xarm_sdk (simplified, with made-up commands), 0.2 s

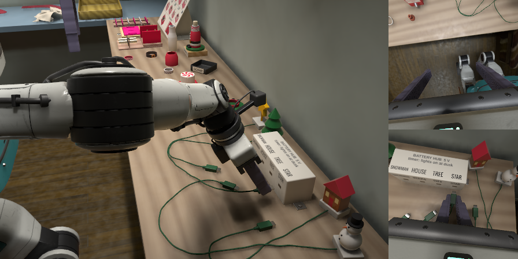R 643 -130 47, 49 -1 -87, -2 -100 0, 15. L 282 230 299, 0 0 -100, 0 -100 0, 128. Base. Camera 338 -700 568, 22 83 -51, 97 -26 0
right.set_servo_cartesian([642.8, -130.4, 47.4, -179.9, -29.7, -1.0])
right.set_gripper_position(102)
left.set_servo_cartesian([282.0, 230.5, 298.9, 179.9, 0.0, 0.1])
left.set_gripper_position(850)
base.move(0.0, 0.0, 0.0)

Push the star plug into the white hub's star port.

right.set_servo_cartesian([647.8, -130.4, 48.1, -180.0, -29.9, -0.9])
right.set_gripper_position(1)
left.set_servo_cartesian([282.0, 230.5, 298.8, 179.9, 0.0, 0.1])
